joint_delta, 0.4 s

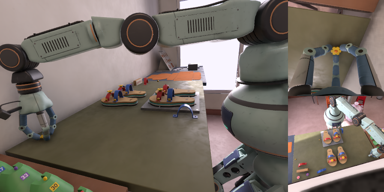R joints -23 77 16 -4 79 47, 638 278 15, 0 0 -100, 91 -40 0, 25, tips 0 -20 146, 18 10 146, -17 10 146. Torso joints 260. Base. Camera 161 571 254, 33 -90 -29, -94 -32 -8

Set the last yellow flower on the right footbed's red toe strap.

R500484523500492500485t500503499i497498499m503498499 B500500500
